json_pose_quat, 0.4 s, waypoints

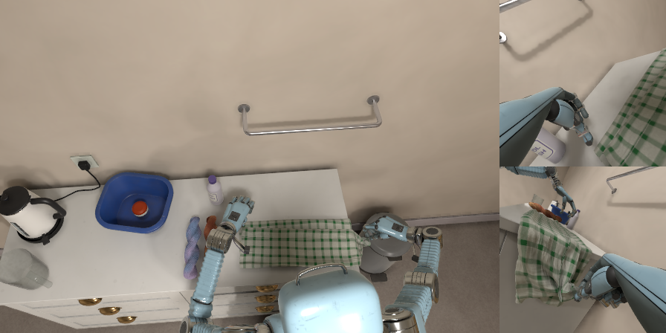R 467 -355 754, -2 27 -96, 61 77 20, 0, tips 18 79 126, 18 95 126, 7 66 81, -9 64 58, -22 62 51. L 526 160 908, 7 -4 -100, -90 42 -9, 39, tips 16 -61 127, 24 -117 127, 7 -117 127, -11 -118 122, -28 -121 106. Camera -44 156 2232, 52 -2 -86, -7 -100 -2
{"right": {"position": [0.467, -0.355, 0.754], "rotation": [0.051, -0.316, -0.939, -0.125], "gripper": 0.000, "thumb": [0.018, 0.079, 0.126], "index": [0.018, 0.095, 0.126], "middle": [0.007, 0.066, 0.081], "ring": [-0.009, 0.064, 0.058], "little": [-0.022, 0.062, 0.051]}, "left": {"position": [0.526, 0.160, 0.908], "rotation": [0.020, -0.535, 0.844, -0.038], "gripper": 0.039, "thumb": [0.016, -0.061, 0.127], "index": [0.024, -0.117, 0.127], "middle": [0.007, -0.117, 0.127], "ring": [-0.011, -0.118, 0.122], "little": [-0.028, -0.121, 0.106]}}

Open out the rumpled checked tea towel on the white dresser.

{"right": {"position": [0.466, -0.355, 0.755], "rotation": [0.052, -0.316, -0.939, -0.124], "gripper": 0.004, "thumb": [0.016, 0.063, 0.128], "index": [0.016, 0.115, 0.128], "middle": [0.007, 0.068, 0.081], "ring": [-0.009, 0.063, 0.069], "little": [-0.020, 0.059, 0.059]}, "left": {"thumb": [0.016, -0.062, 0.127], "index": [0.025, -0.117, 0.127]}}
